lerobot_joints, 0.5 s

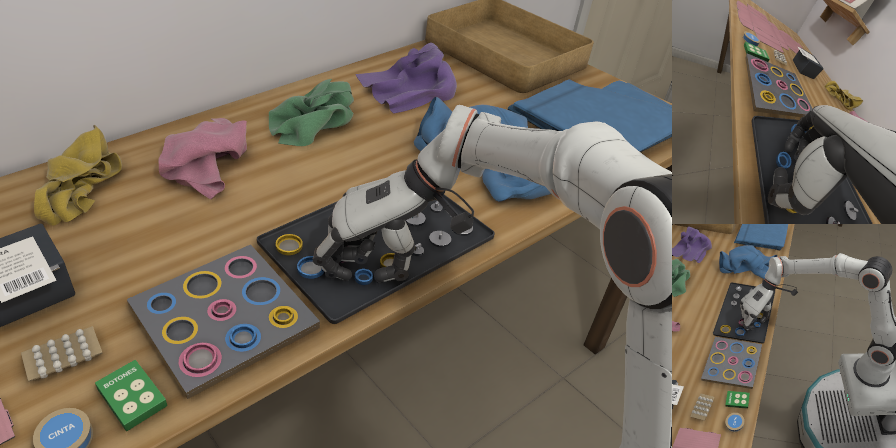R joints 35 19 99 24 70 -116, 587 -198 782, 1 1 -100, 76 64 1, 19, tips 24 38 155, 24 94 156, 9 62 105, -14 58 93, -31 55 84. Torso joints 284. Camera 138 383 1529, 50 -57 -65, -74 -67 2
{"j1.pos": 34.8, "j2.pos": 18.5, "j3.pos": 99.1, "j4.pos": 23.9, "j5.pos": 70.2, "j6.pos": -116.0, "grip.pos": 14, "thumb_x.pos": 24.2, "thumb_y.pos": 38.2, "thumb_z.pos": 154.8, "index_x.pos": 24.1, "index_y.pos": 94.3, "index_z.pos": 156.3, "middle_x.pos": 9.2, "middle_y.pos": 61.9, "middle_z.pos": 104.9, "ring_x.pos": -14.4, "ring_y.pos": 57.5, "ring_z.pos": 93.2, "little_x.pos": -30.5, "little_y.pos": 54.8, "little_z.pos": 84.2, "t1.pos": 283.8}

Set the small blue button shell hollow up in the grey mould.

{"j1.pos": 34.8, "j2.pos": 18.5, "j3.pos": 99.4, "j4.pos": 24.0, "j5.pos": 69.9, "j6.pos": -116.0, "grip.pos": 10, "thumb_x.pos": 24.3, "thumb_y.pos": 39.8, "thumb_z.pos": 154.7, "index_x.pos": 24.2, "index_y.pos": 90.6, "index_z.pos": 156.7, "middle_x.pos": 9.2, "middle_y.pos": 62.0, "middle_z.pos": 105.1, "ring_x.pos": -14.6, "ring_y.pos": 58.0, "ring_z.pos": 92.9, "little_x.pos": -30.1, "little_y.pos": 55.1, "little_z.pos": 83.4, "t1.pos": 283.6}
